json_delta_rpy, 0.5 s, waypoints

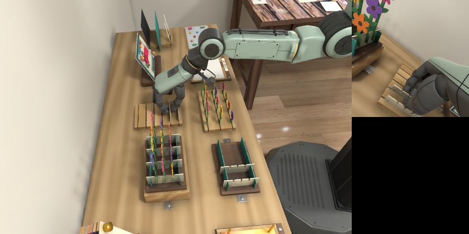R 708 145 44, 5 2 -100, 96 27 5, 8, tips 19 43 149, 31 70 150, 9 69 150, -13 48 79. Base. Camera 532 702 658, 18 -63 -75, -98 -21 -6

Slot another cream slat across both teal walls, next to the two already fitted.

{"arm": {"position": {"x": 0.0, "y": 0.0, "z": -2.7}, "rotation": {"roll": 0.0, "pitch": -0.1, "yaw": 0.0}, "grip": 0.00, "thumb": {"thumb_x": 0.6, "thumb_y": 8.7, "thumb_z": -1.5}, "index": {"index_x": -0.4, "index_y": -7.9, "index_z": -1.3}, "middle": {"middle_x": -1.0, "middle_y": -6.7, "middle_z": -1.3}, "ring": {"ring_x": 0.0, "ring_y": -0.1, "ring_z": -0.2}}, "base": {"forward": -0.1, "left": 0.0, "turn_left": 0.0}}
